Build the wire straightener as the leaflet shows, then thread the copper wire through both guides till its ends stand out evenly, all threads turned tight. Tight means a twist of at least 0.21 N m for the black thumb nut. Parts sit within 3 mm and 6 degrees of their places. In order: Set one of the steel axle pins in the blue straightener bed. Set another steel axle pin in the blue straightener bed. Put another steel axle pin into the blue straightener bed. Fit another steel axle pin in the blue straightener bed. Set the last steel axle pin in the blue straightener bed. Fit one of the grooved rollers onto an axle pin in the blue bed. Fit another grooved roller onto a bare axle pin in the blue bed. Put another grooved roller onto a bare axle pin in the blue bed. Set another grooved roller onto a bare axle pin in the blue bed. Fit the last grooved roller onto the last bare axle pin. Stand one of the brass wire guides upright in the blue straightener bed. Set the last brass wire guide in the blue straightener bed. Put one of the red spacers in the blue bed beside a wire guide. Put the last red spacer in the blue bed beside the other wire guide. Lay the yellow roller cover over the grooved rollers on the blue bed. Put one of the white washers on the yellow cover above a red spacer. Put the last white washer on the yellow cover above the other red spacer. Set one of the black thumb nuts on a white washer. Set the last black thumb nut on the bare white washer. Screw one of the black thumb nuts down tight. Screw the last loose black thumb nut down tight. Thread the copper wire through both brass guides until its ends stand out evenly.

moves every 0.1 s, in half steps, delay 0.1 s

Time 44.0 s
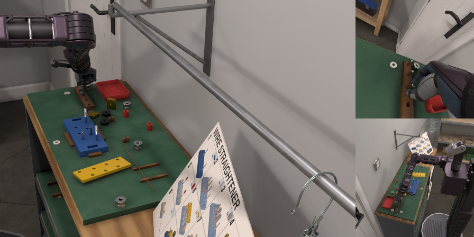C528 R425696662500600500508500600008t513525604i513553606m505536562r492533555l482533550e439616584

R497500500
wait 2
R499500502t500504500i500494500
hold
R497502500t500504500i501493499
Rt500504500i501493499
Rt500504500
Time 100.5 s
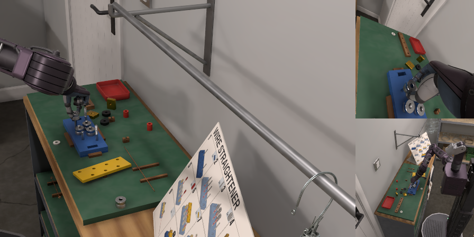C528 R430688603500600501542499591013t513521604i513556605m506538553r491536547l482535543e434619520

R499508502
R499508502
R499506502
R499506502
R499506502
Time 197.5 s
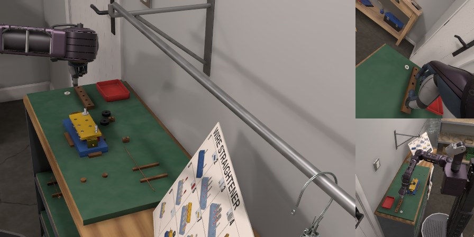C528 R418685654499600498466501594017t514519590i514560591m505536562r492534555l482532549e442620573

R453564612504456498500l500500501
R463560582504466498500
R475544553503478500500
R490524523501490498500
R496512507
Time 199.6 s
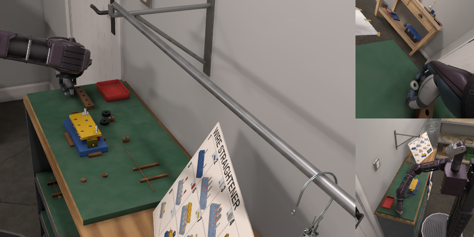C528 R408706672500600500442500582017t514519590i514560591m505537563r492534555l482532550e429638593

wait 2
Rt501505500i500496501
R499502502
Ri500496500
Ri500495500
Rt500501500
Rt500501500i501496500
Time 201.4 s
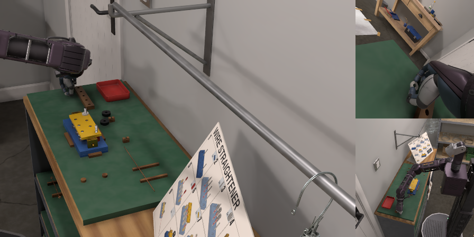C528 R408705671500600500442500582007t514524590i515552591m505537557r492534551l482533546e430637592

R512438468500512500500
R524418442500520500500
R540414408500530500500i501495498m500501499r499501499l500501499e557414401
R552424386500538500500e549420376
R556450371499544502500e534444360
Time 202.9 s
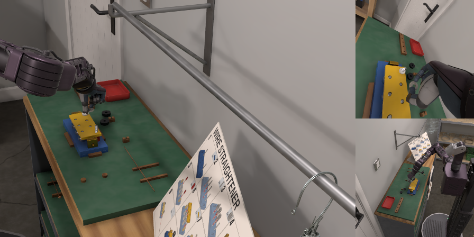C528 R446684591500600500535500594008t515525590i515552592m505538554r491535548l482534544e426616508

R523514449500518500500
R511514478
R504510495
hold
hold
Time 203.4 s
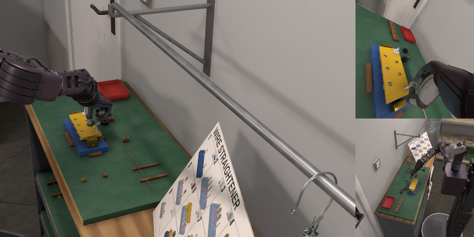C528 R449686584500600500542500591008t515525590i515552592m505538554r491535548l482534544e423616503

hold
R497500503499500504500
R497502503499500510500
R496502505501500514500
R497504503502500513500
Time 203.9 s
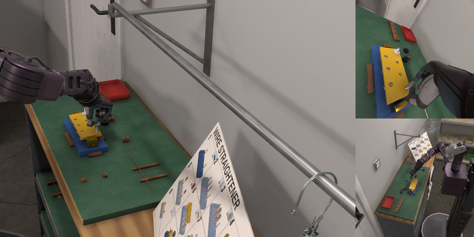C528 R449687584495600500542502591008t515525590i515552592m505538554r491535548l482534544e423616504

R497506503e505496504
R499508502500500503500e505494504
R499508502
R497510500
R496510502t500504499
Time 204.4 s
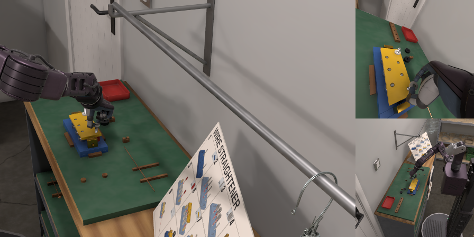C528 R449689584491600501542503591008t515525590i515552592m505538554r491535548l482534544e424616505

R499508502
R499504502
R499502502
hold
hold
hold
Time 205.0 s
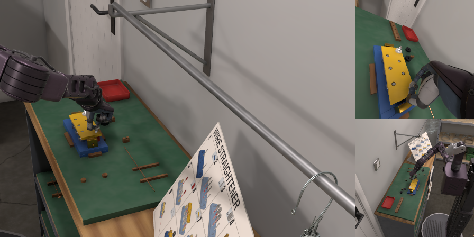C528 R448690584491600501542503591008t515524591i515552592m505538554r491535548l482534544e425616506

R499506502
R499512502
R499518502
R499516502
R497510500
hold
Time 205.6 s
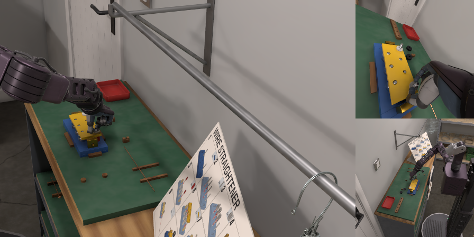C528 R449693584491600501542503591008t515524591i515552591m505538554r491535548l482534544e425617507

hold
R499502502t500502499i500498499
R499504502t501500500i500499500
Rt500498500i500502500
R499500502t500495501i500504500
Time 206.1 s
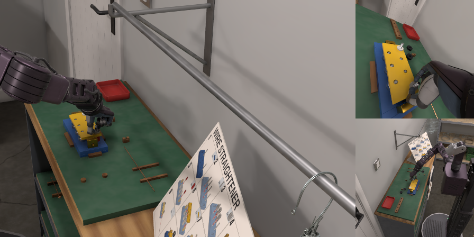C528 R448694584491600501542503591008t515524591i515552591m505538554r491535548l482534544e425617507

R499488502t499494500i500505500
R499474502t499497500
R499468502i499504500m500499503r500499502l500499502
R497470503m500500505r500498503l500499503
R497480503t500501499m500500505r500499505
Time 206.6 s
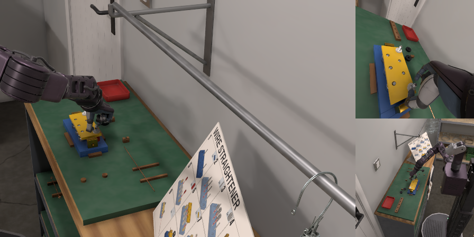C528 R449689584491600501542503591016t514519591i515558591m505537556r492535549l482534545e424616505

Rm500500505l501498503
Rr500499503l501499502
Rr500500502l501499502
Rr500500502
Rt500500501i500501502m500500501l500500501
Rt500495507i500507508m499500510
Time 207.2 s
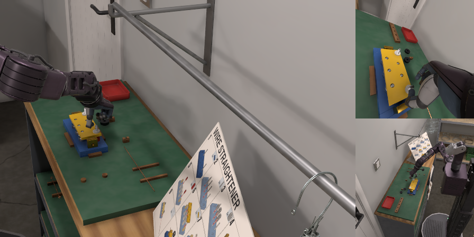C528 R448687584491600501542503591016t514520591i514560593m505537562r492533555l482532549e424616505

Rt500484513i501518513m499512529
Rt499475513i504525511m499531540
Rt500475507i505521505m501549533l500501501
Rt499484501i504512500m501538516
Rt499493498i503504499m501524502
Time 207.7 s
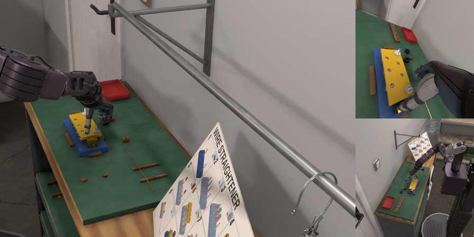C528 R448687584491600501542503591078t514492604i518588605m505579606r492534555l482533550e424616505

Rm500511499
hold
R499498502t500505501i500497501m500496500
R499488507t500517501i500488501m500488500
R500474516m500488500
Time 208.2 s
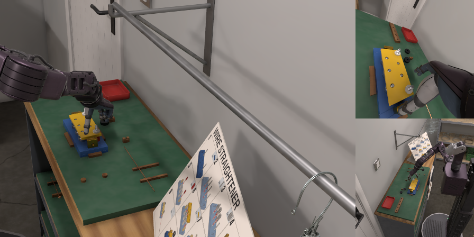C528 R448687585491600501542503591076t513495604i520584606m505583605r492534555l482533550e424615505

R501470533500500497500t500513500i500490499m500488500
R502472552t500512500i500492499m500488500
R503482566498500496500i500489500m500488500
R502492574498502496500i500499500m500499500
R502498576t500509499i500498500m500499499r500501498l500500498e541500562
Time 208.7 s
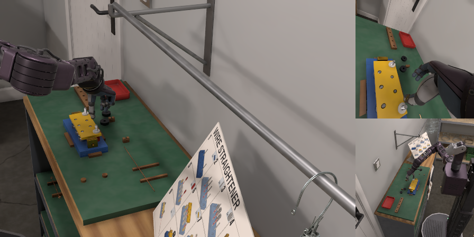C528 R449681597494600500542503591041t513514604i520568605m505566605r492534555l482533550e431615514

R502500576501500496500t500499500i500499500m500499500r500500501l501500500
R504498575500500494500t500502500i500496500m500495500r500501500
R502500576500500494500t500497500i500498500m500498500r500500501l500500501
R502504576500500494500t500502500
R502512576t500498500i500497500m500499500
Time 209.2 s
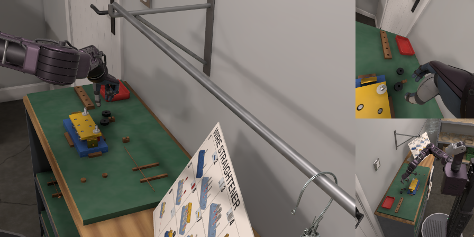C528 R450682616497600500542501591037t513516604i520567605m505565605r492534555l482533550e439617531

R504530572501500496500t500499500
R502550565501500496500
R502552549
R499540531500500497500
R500522516
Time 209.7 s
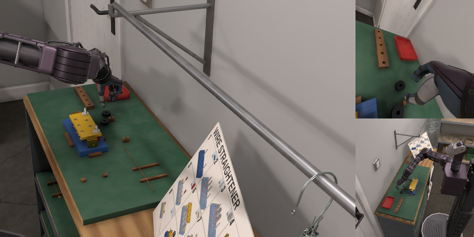C528 R452692630499600500542500591036t513515604i520564605m505564605r492534555l482533550e442624546

R498512506
hold
hold
hold
R493508502e500502506
R488516505e500504506
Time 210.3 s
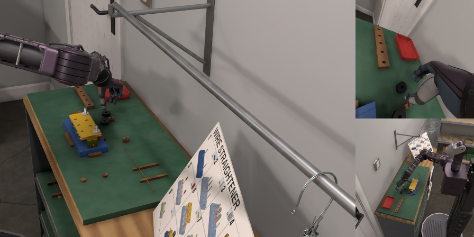C528 R452693631500600500543500591036t513515604i520564605m505564605r492534555l482533550e442626547

R485518505
R485518505
R490524502
R496530502
R499524502
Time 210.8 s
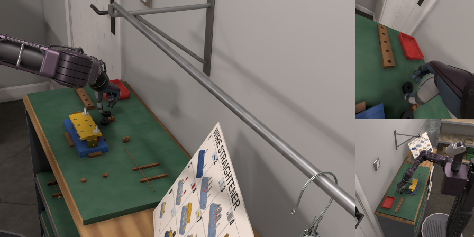C528 R449699632500600500542500591036t513515604i520564605m505564605r492534555l482533550e441629549

R499514502
hold
R497502500
hold
hold
hold
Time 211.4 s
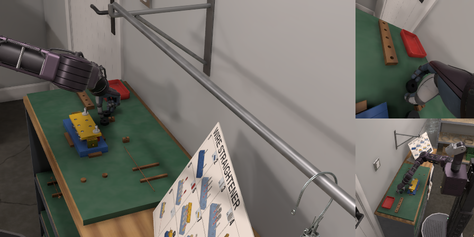C528 R449702632500600500542500591036t513515604i520564605m505564605r492534555l482533550e441631549

Rt500504500i500495500m500495500
R497500500
Rt500504500i500495500
Rt500504500i500495500m500495500
R499500502t500504500i500495500m500495500
Ri500495500
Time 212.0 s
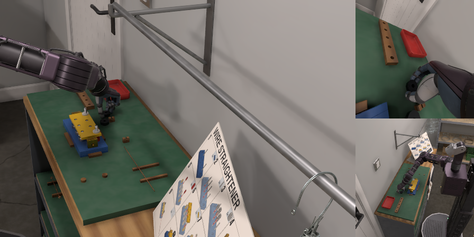C528 R449702632500600500542500591025t513519604i520557606m505557605r492534555l482533550e441631549

Rt500501500i500499500m501500500
Rt500506499i500498499m500498499r500500499l501500499
Rt501511497i500496498m500496498r500500497l501500498
R497498500t501513497i499495498m500495498
R497488500i499494499m500494498l501500498
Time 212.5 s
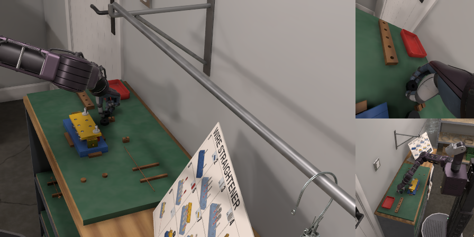C528 R449702632500600500542500591022t513521604i520556605m505557605r492534553l482533548e441631549

R497472500r500500498l500500498
R492448491r500500498
R484430478r500500498l500500498
R470420455
R457422436r500500498l500501498e492452427
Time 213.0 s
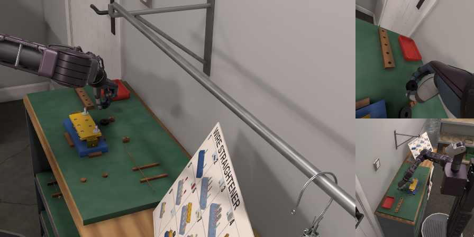C528 R446689627500600500542500591022t513521604i520556606m505556605r492534550l482533546e441624542

R449440424
R451462425
R461490442r500501498l500501498
R473506464
R488514484
